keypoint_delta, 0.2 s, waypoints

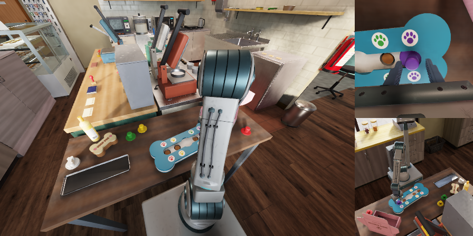R 176 568 485, 0 100 0, 88 0 48, 49. Base. Camera 639, 0 69 72, 100 0 0

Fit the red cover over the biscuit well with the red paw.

R537474503500499501500499501 B500500500
